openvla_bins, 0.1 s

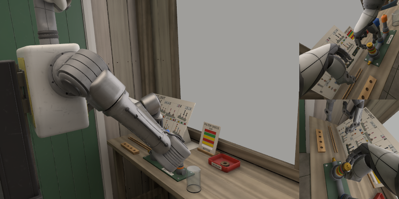R 30 192 1265, 9 98 20, 21 -21 95, 33, tips 15 26 134, 25 75 135, 7 75 135, -11 43 71. L -70 120 1369, 12 97 21, -99 13 -1, 59, tips 12 -13 134, 26 -88 135, 7 -88 136, -11 -44 71. Base. Camera 585, -7 -97 -21

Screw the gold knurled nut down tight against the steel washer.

128 128 128 124 85 118 81 128 128 128 128 128 128 128 128 128 128 128 128 128 128 128 128 128 128 146 128 128 128 128 128 128 128 128 128 128 128 128 128 128 128
